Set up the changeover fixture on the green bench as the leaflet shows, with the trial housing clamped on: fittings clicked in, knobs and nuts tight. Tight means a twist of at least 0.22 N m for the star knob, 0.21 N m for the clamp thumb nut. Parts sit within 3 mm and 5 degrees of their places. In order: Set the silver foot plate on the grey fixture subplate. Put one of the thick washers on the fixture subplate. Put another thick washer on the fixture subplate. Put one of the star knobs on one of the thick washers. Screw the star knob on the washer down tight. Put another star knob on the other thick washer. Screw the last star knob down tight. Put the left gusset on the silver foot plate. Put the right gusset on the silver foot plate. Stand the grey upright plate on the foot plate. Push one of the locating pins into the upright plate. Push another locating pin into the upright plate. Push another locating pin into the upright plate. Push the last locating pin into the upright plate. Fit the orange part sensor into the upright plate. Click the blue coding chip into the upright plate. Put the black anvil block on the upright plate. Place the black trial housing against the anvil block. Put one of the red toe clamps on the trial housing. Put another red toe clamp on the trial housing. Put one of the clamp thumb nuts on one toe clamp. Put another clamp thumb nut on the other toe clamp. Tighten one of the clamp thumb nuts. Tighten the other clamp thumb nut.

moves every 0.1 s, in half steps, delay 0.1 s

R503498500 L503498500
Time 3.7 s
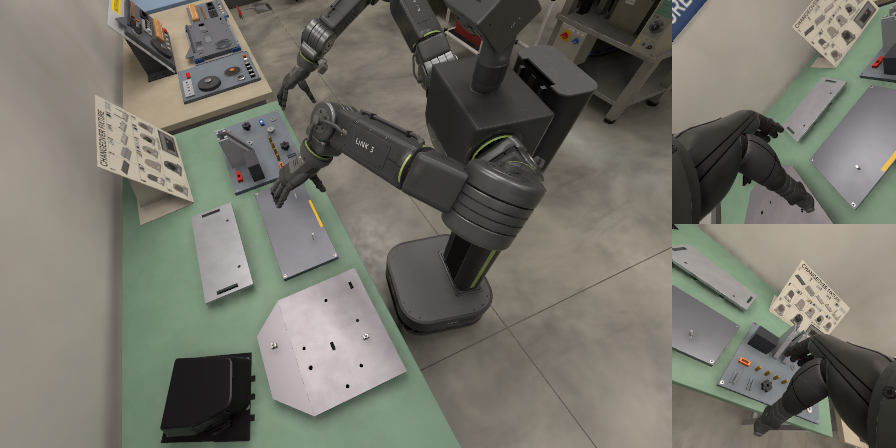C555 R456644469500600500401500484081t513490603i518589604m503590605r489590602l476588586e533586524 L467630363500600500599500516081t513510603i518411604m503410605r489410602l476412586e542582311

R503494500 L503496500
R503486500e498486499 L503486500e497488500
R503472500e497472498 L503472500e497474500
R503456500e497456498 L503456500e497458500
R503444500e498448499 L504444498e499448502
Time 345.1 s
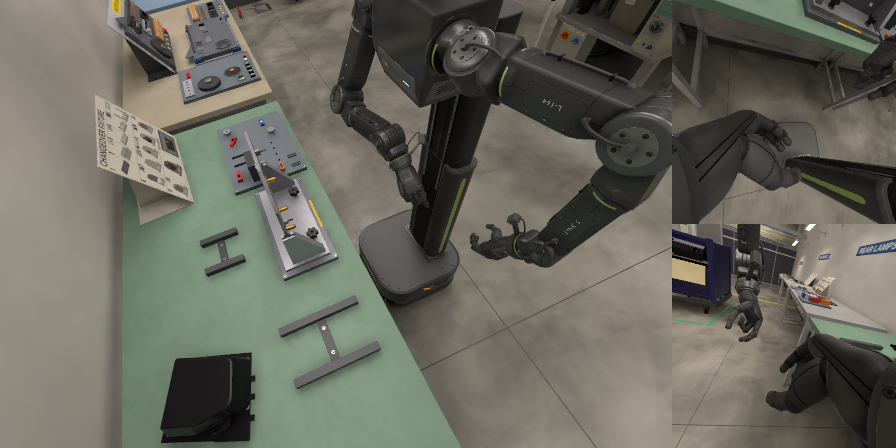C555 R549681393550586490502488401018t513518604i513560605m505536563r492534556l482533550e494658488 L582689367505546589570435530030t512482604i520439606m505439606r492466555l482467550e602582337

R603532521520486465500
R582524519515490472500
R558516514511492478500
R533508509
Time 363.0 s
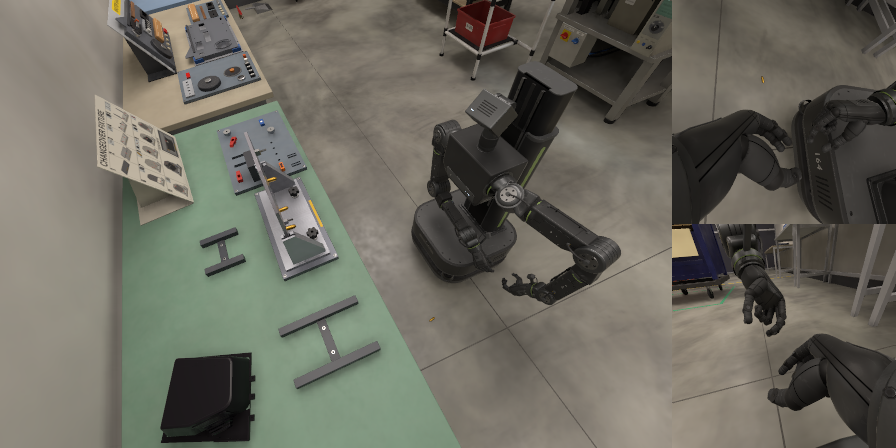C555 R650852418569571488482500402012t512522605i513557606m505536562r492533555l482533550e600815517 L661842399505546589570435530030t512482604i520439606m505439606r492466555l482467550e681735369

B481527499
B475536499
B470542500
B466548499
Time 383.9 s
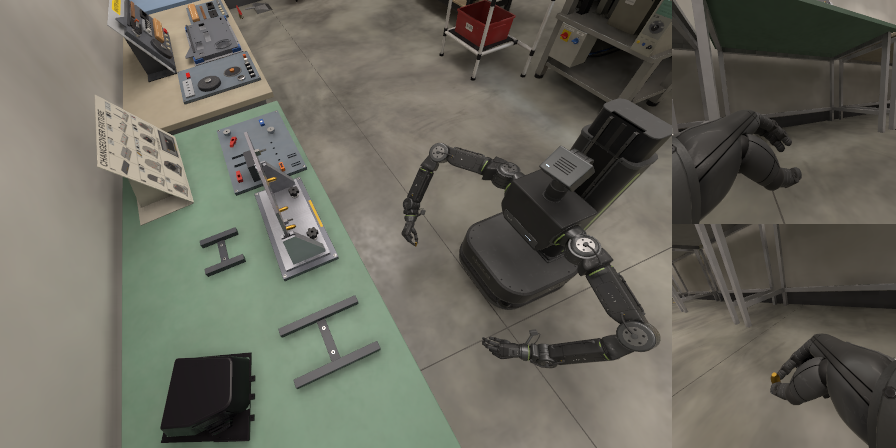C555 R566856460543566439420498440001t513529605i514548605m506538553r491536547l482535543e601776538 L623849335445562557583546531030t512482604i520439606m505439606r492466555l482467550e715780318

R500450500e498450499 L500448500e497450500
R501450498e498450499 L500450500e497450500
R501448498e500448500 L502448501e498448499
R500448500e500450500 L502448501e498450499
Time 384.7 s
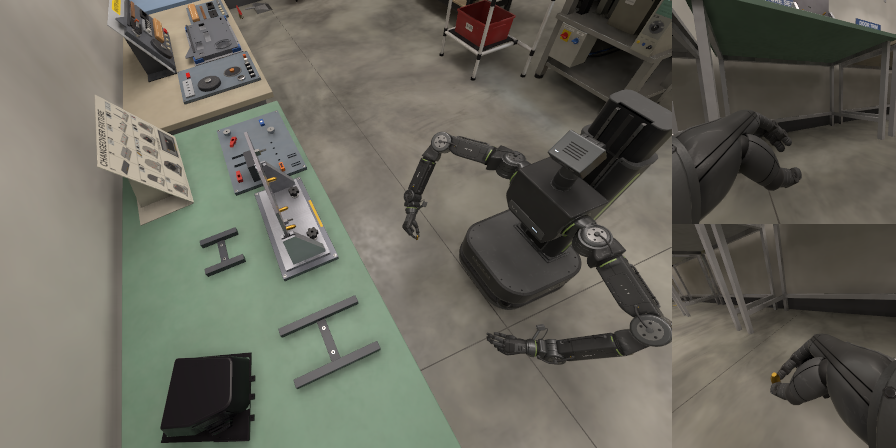C555 R566839460543566439420498440001t513529605i514548605m506538553r491536547l482535543e601759538 L623832335445562557583546531030t512482604i520439606m505439606r492466556l482467550e715763318

R500458500e500458500 L502456501e500460500
R500462500t502511496e498462499 L502460501e497460500
R500458500e498458499 L500456500e497458500
R502452501e500454500 L500454500e497456500
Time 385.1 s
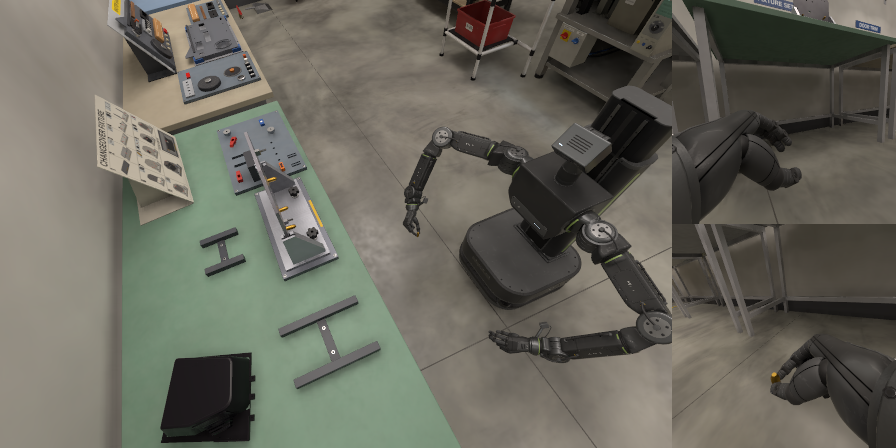C555 R566832460543566439420498440001t513529605i514548605m506538553r491536547l482535543e601752538 L623825335445562557583546531030t512482604i520439606m505439606r492466556l482467550e715756318

R502448501e500450500 L500450500e497452500
R502444501e500446500 L502446501e498446499
R500446500e498448499 L502444501e500448500
R500450500e498452499 L502450501e500452500
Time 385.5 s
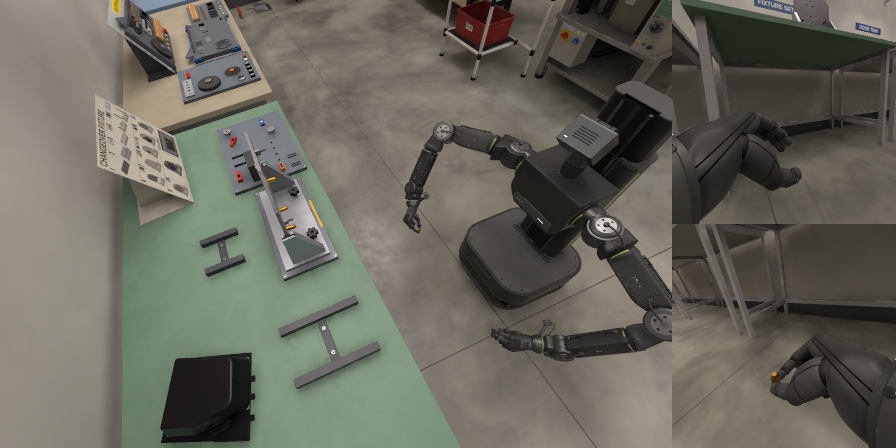C555 R567824460543566439420498440001t513529604i514548605m506538553r491536547l482535543e601744538 L623817335445562557583546531030t512482604i520439606m505439606r492466556l482467550e715748318

R500452500e498454499 L500452500e500456500
R500456500e498456499 L500456500e497458500
R502456501e498456499 L500454500e497456500
R502452501e498452499 L502452501e497452500
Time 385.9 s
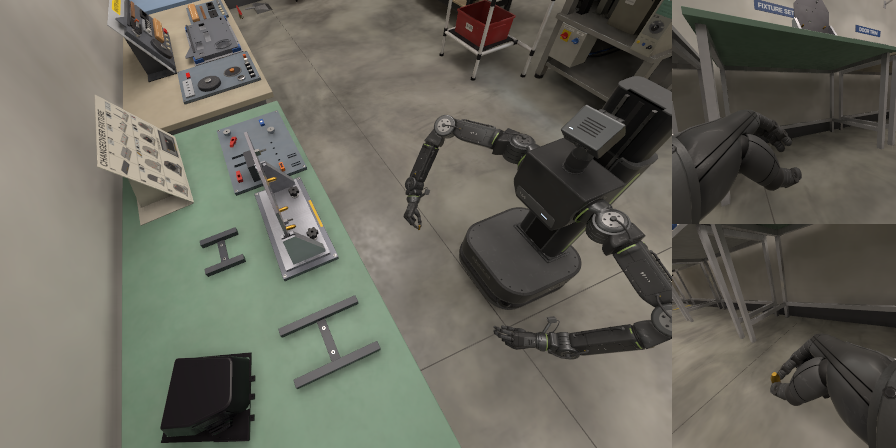C555 R566816460543566439420498440001t513529604i514548605m506538553r491536547l482535543e601736538 L623809335445562557583546531030t512482604i520439606m505439606r492466556l482467550e715740318

R502448501e498450499 L502448501e497448500
R500444500e498446499 L502444501e497444500
R500440500e500442500 L500440500e498442499
R500442500e498444499 L500444500e498446499
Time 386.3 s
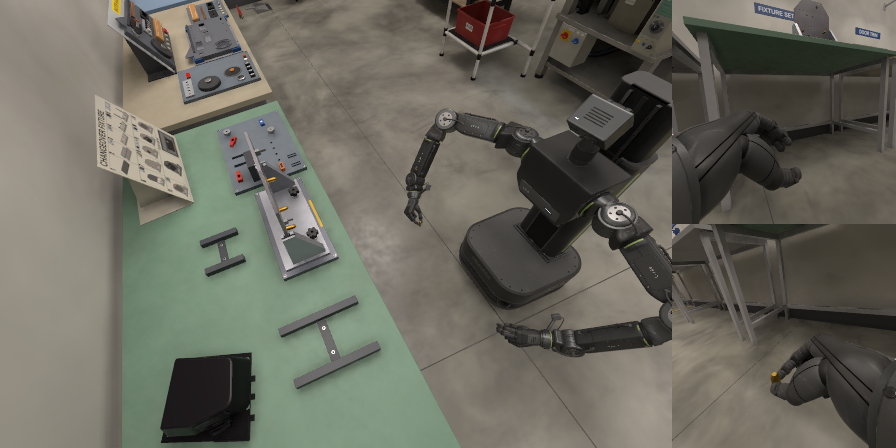C555 R566808460543566439420498440001t513529604i514548605m506538553r491536547l482535543e601728538 L623801335445562557583546531030t512482604i520439606m505439606r492466555l482467550e715732318

R500450500e498452499 L500450500e498452499
R502458501e498458499 L502458501e499460502
R502454501e500456500 L502454501e500456500
R502452501e500452500 L502452501e500454500
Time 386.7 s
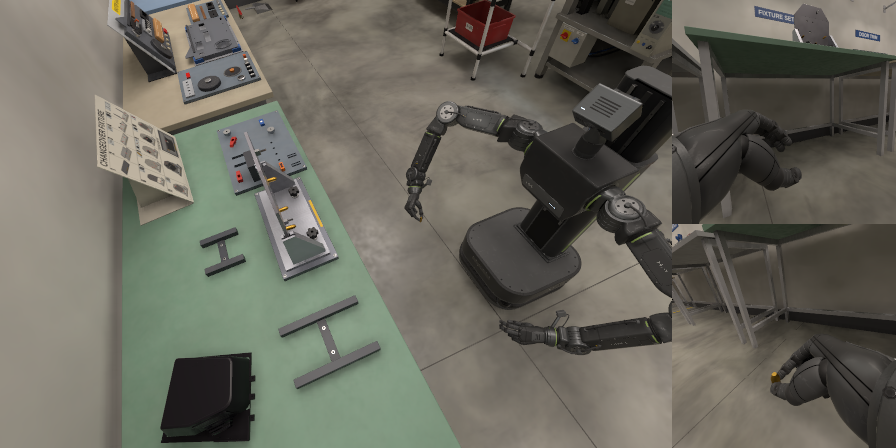C555 R566800460543566439420498440001t513529604i514548605m506538553r491536547l482535543e601720538 L623793335445562557583546531030t512482604i520439606m505439606r492466556l482467550e715724318

R502452501e498454499 L502452501e497454500
R502454501e500454497 L502454501e496454499
R500456500e498456496 L500456500e491452499
R500460500e496458495 L500460500e488456499
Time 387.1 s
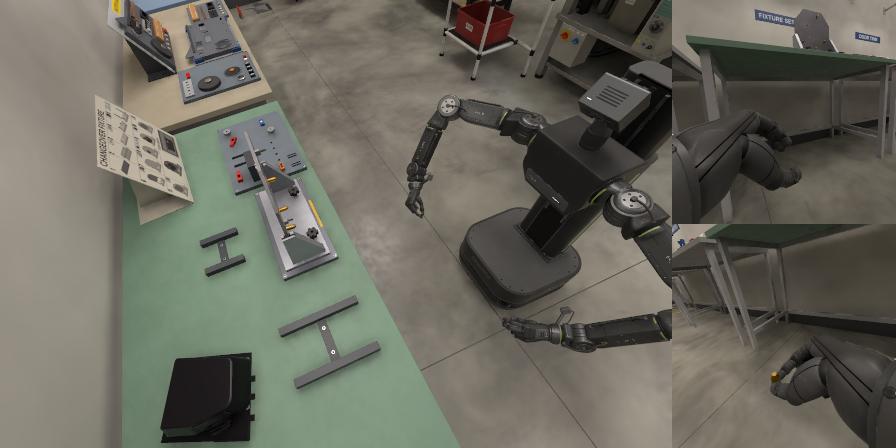C555 R566792460543566439420498440001t513529604i514548605m506538553r491536547l482535543e601712538 L623785335445562557583546531030t512482604i520439606m505439606r492466556l482467550e715716318

R500468500e498466496 L500468500e491464499
R502478501e500476497 L502478501e496476499
R502486501e500488500 L503486500
Re500494500
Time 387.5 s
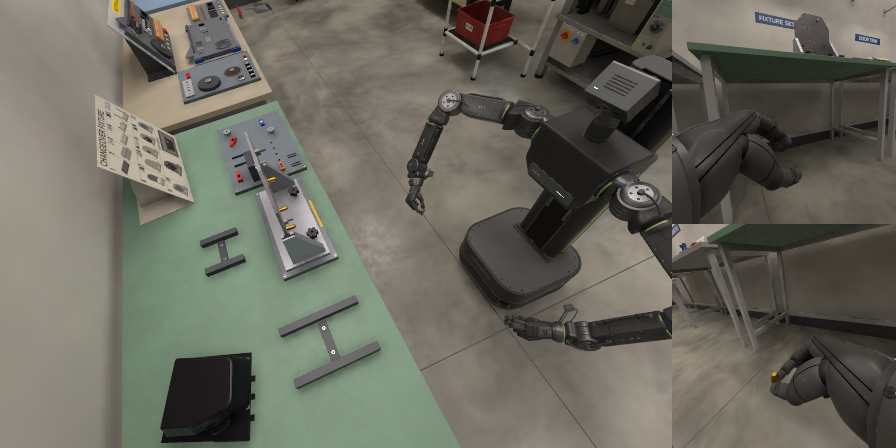C555 R566787460544566439420498440001t513529604i514548605m506538553r491536547l482535543e601706538 L623780335445562557583546531030t512482604i520439606m505439606r492466556l482467550e714709318

hold
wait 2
R500496500 L502496501
R500492500 L502492501
R502484501e498486499 L502484501e498486499
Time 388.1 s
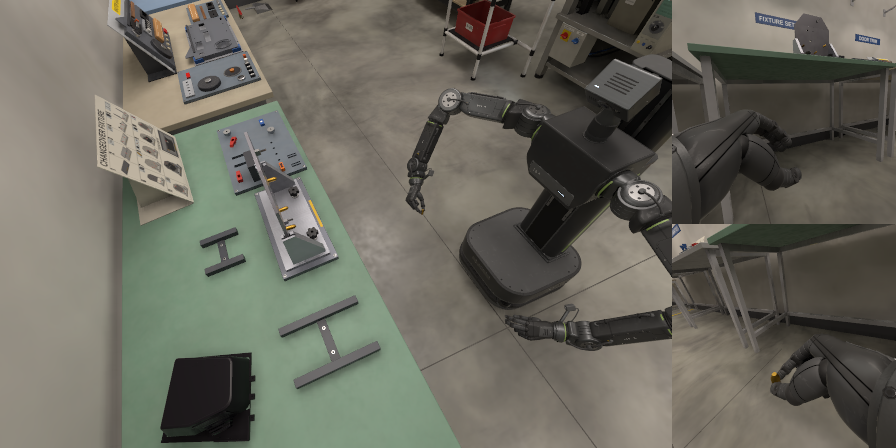C555 R566786460543566439420498440001t513529604i514548605m506538553r491536547l482535543e601705538 L623779335445562557583546531030t512482604i520439606m505439606r492466556l482467550e714709318

R502476501e498476499 L500476500e496476499
R502466501e498466499 L500466500e496466499
R500460500e498460499 L502460501e497462500
R502452501e500454500 L502452501e500456500
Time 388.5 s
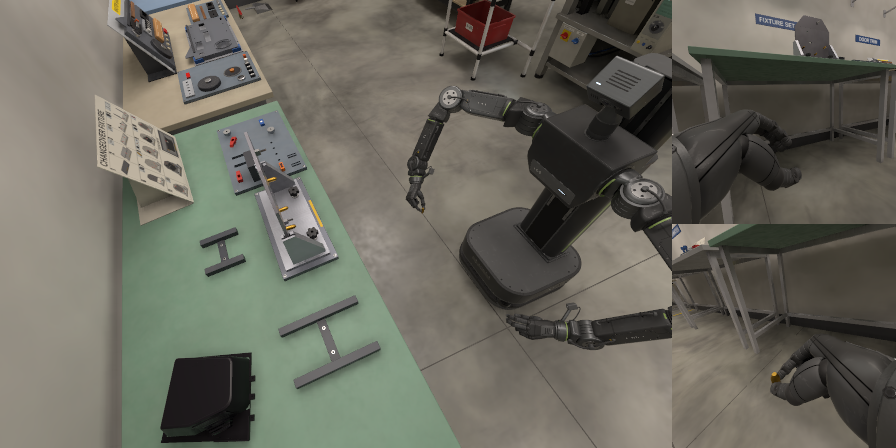C555 R566782460543566439420498440001t513529604i514548605m506538553r491536547l482535543e601702538 L623776335445562557583546531030t512482604i520439606m505439606r492466556l482467550e714706318

R502444501e502448501 L502444501e504450501
R502436501e500442503 L502436501e506446502
R500438500e500442500 L502438501e503444500
R500442500e498446499 L499442502e500446500
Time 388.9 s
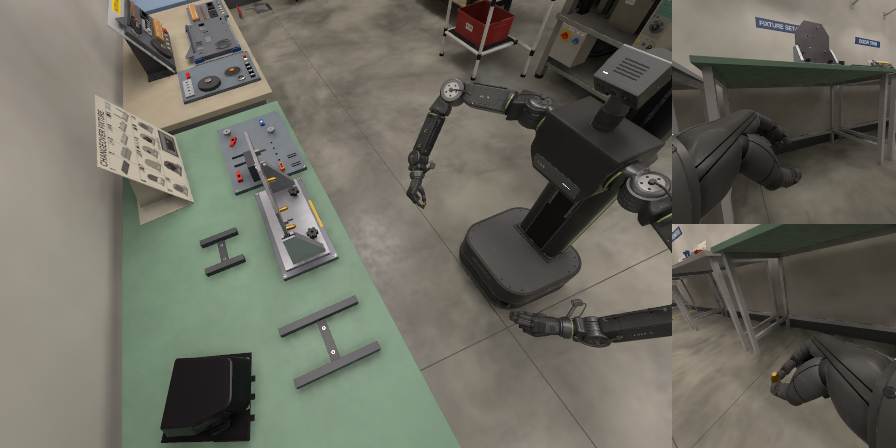C555 R566774460543566439420498440001t513529604i514548605m506538553r491536547l482535543e601694538 L623767335445562557583546531030t512482604i520439606m505439606r492466555l482467550e715697318

R500448500e498450499 L499448502e497450500
R502446501e500448500 L502446501e500448500
R502444501e500446500 L502444501e500446500
R502446501e498446499 L502446501e497448500
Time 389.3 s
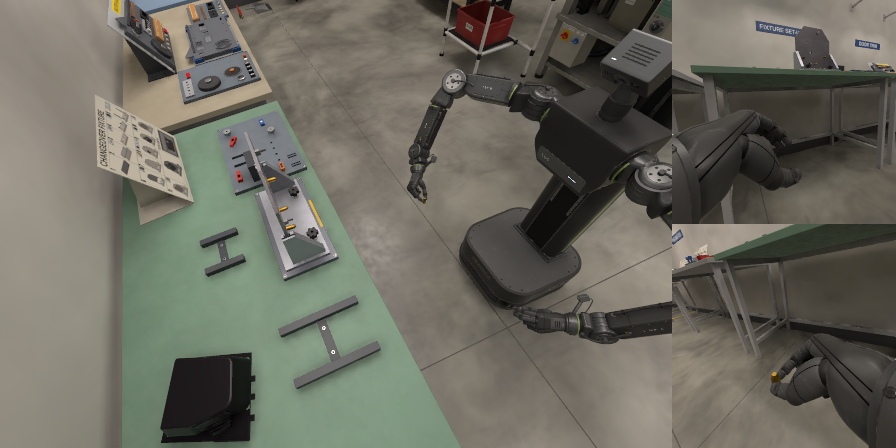C555 R566765460543566439420498440001t513529604i514548605m506538553r491536547l482535543e601685538 L623758335445562557583546531030t512482604i520439606m505439606r492466556l482467550e715689318

R502442501e498444499 L502444501e498446499
R502448501e498448499 L502448501e497450500
R503446500e498448499 L502446501e498448499
R503452500e498452499 L502450501e497452500
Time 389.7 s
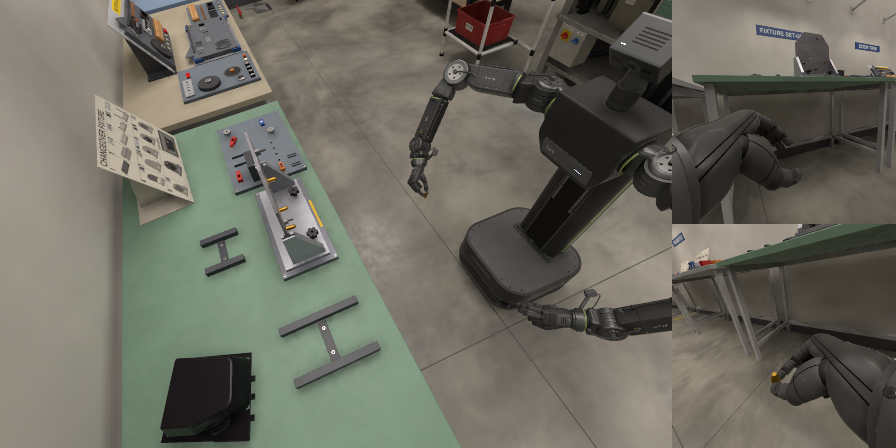C555 R566755460543566439420498440001t513529604i514548605m506538553r491536547l482535543e601676538 L623749335445562557583546531030t512482604i520439606m505439606r492466556l482467550e715680318

R500452500e498452499 L500450500e497452500
R502448501e498450499 L500446500e500450500
R502448501e498450499 L502450501e497450500
R502444501e498446499 L502446501e498448499
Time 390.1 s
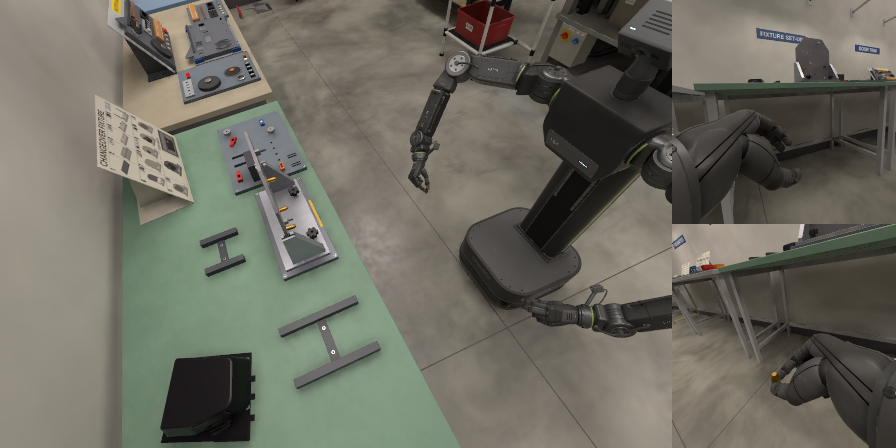C555 R566748460543566439420498440001t513529604i514548605m506538553r491536547l482535543e601668538 L623741335445562557583546531030t512482604i520439606m505439606r492466556l482467550e715671318

R502450501e498450499 L502450501e497452500
R500448500e498450499 L500448500e498452499
R502456501e498458499 L502456501e497456500
R502454501e498456499 L502454501e497456500
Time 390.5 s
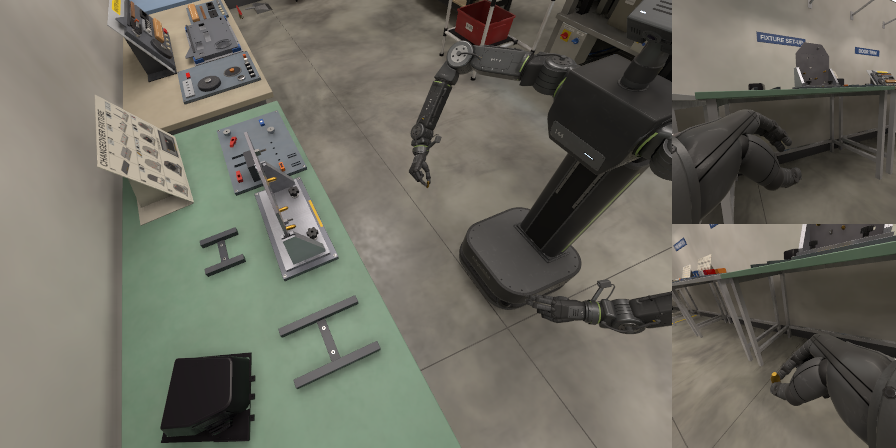C555 R566739460543566439420498440001t513529604i514548605m506538553r491536547l482535543e601659538 L623732335445562557583546531030t512482604i520439606m505439606r492466556l482467550e715663318

R502452501e498454499 L502452501e497452500
R502446501e498446499 L502444501e500448500
R502448501e498448499 L502446501e497448500
R502444501e498446499 L502444501e498446499
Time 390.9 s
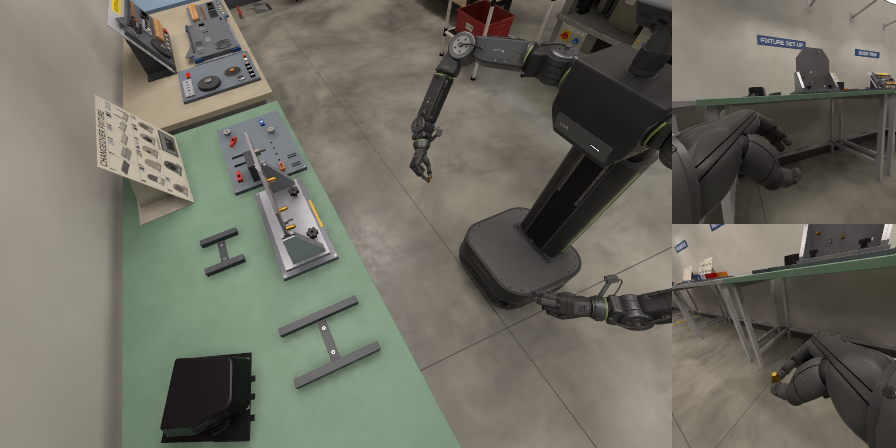C555 R566731460543566439420498440001t513529604i514548605m506538553r491536547l482535543e601651538 L623724335445562557583546531030t512482604i520439606m505439606r492466556l482467550e715655318

R502446501e498448499 L502446501e497450500
R500446500e498448499 L500446500e498450499
R502452501e498454499 L502452501e497454500
R502454501e498454499 L502454501e497454500
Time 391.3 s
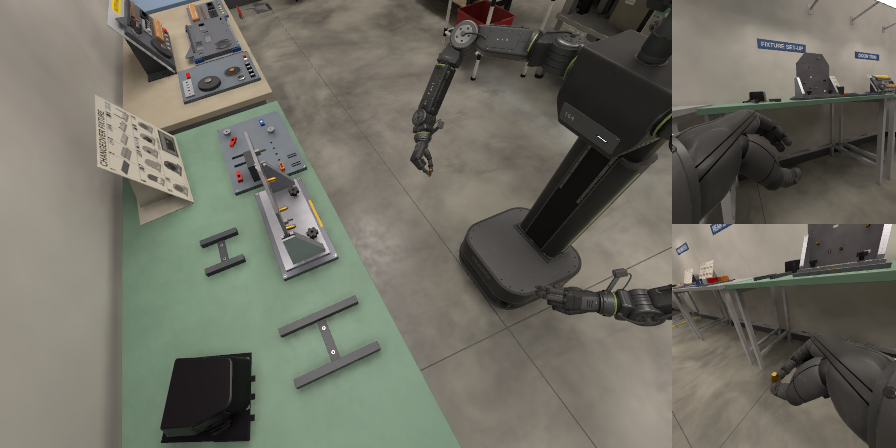C555 R566722460543566439420498440001t513529604i514548605m506538553r491536547l482535543e601642538 L623715335445562557583546531030t512482604i520439606m505439606r492466556l482467550e715646318

R502450501e498452499 L502450501e497452500
R502446501e498448499 L502446501e498448499
R502448501e498452499 L502450501e497452500
R502450501e498452499 L502450501e497452500
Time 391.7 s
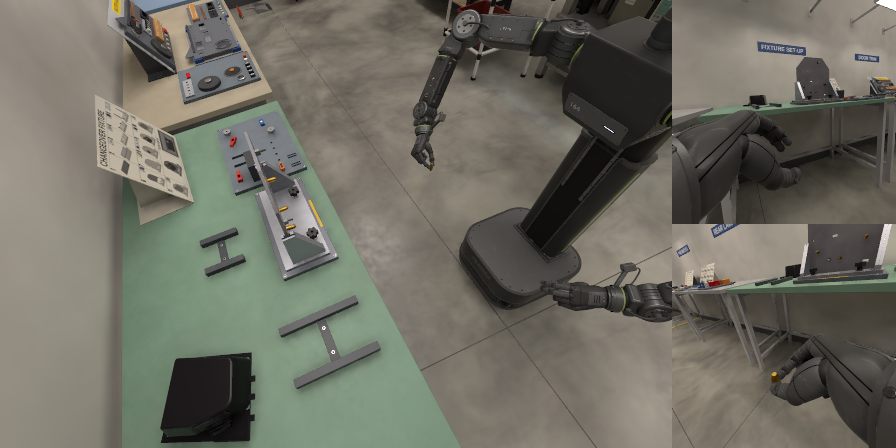C555 R566714460543566439420498440001t513529604i514548605m506538553r491536547l482535543e601634538 L623707335445562557583546531030t512482604i520439606m505439606r492466556l482467550e715638318

R502448501e498448499 L502448501e497450500
R502444501e498446499 L502444501e498446499
R500448500e498450499 L502448501e497450500
R503448500e498450499 L502448501e498450499
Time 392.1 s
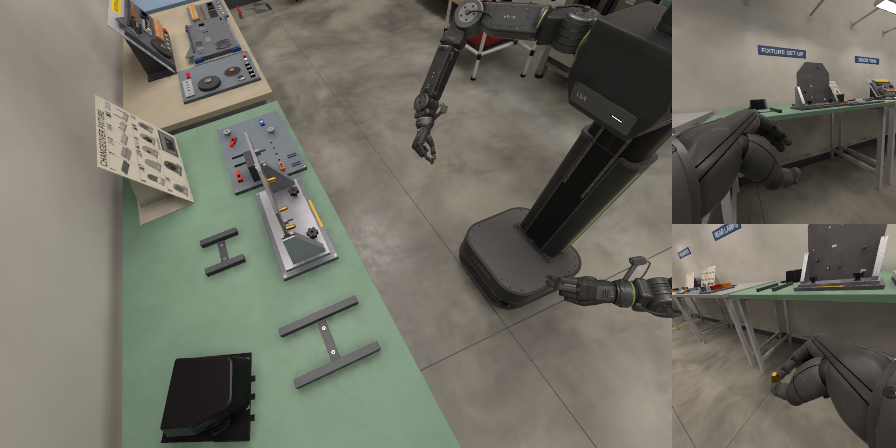C555 R566706460543566439420498440001t513529604i514548605m506538553r491536547l482535543e601626538 L623699335445562557583546531030t512482604i520439606m505439606r492466555l482467550e715630318

R502452501e498454499 L502452501e497454500
R502450501e498452499 L502450501e497452500
R502448501e498448499 L502448501e497450500
R502446501e498446496 L502446501e497448500
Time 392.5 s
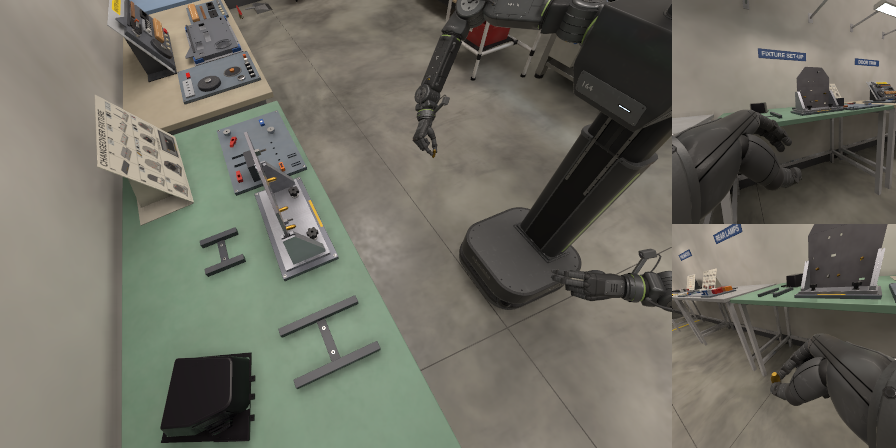C555 R566698460543566439420498440001t513529604i514548605m506538553r491536547l482535543e601618538 L623691335445562557583546531030t512482604i520439606m505439606r492466556l482467550e715622318

R502448501e496448495 L502448501e493446500
R502456501e496454495 L502456501e490450497
R502464501e496462495 L502464501e491460499
R502474501e498472496 L502474501e496472499
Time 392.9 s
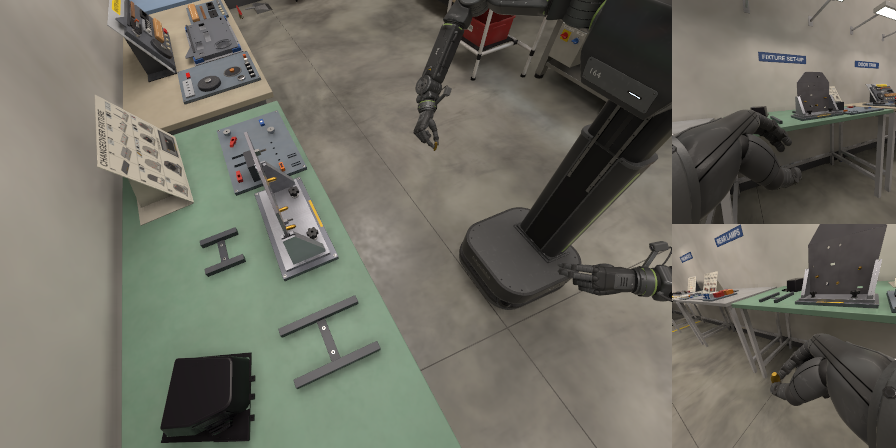C555 R566689460543566439420498440001t513529604i514548605m506538553r491536547l482535543e601609538 L623682335445562557583546531030t512482604i520439606m505439606r492466556l482467550e715613318

R502480501e498482499 L503480500e497482500
Re502490501
hold
hold
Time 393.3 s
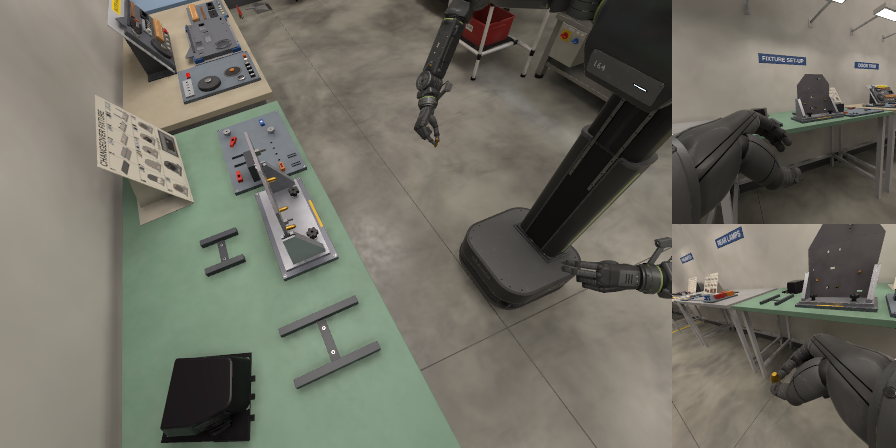C555 R566686460543566439420498440001t513529604i514548605m506538553r491536547l482535543e601605538 L623679335445562557583546531030t512482604i520439606m505439606r492466556l482467550e714609318

hold
R502496501 L502496501
R502486501e497488498 L502486501e500490500
R502470501e498470499 L502470501e500474500
R502452501e498454499 L502452501e503458500
